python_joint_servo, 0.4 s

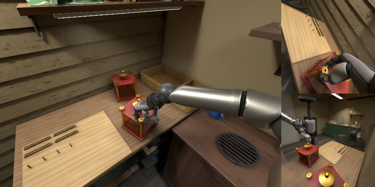R joints 126 36 54 101 -59 -38 -9, 513 -15 157, 0 -2 -100, 54 84 -2, 16, tips 12 24 104, 20 53 106, 5 52 105, -9 36 47. Torso joints 737. Base. Camera 137 -4 594, 79 -2 -61, -2 -100 0
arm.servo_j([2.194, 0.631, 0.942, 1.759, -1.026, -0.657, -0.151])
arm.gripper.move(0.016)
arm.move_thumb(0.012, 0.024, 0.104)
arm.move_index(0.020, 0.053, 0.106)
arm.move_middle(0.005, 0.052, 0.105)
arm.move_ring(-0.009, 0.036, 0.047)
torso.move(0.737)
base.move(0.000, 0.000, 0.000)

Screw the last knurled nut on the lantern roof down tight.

arm.servo_j([2.638, 0.098, 0.469, 1.927, -1.273, -0.402, 1.264])
arm.gripper.move(0.001)
arm.move_thumb(0.014, 0.037, 0.101)
arm.move_index(0.019, 0.045, 0.104)
arm.move_middle(0.005, 0.046, 0.102)
